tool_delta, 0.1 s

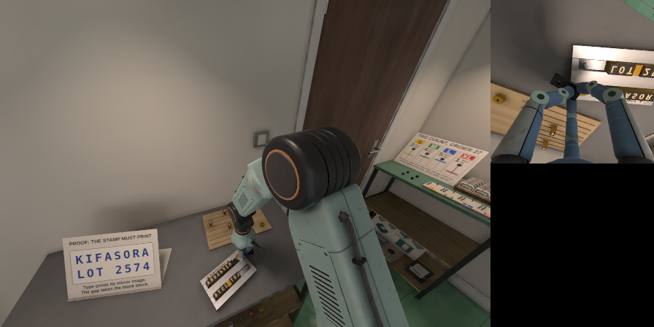R -3 657 383, 4 100 2, -96 5 -27, 10, tips 0 -5 145, 15 8 146, -16 8 146. Base. Camera 726, 0 52 85, 100 0 0

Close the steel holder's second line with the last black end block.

R538520502502499463490t500507496i488494494m512494494 B500500500
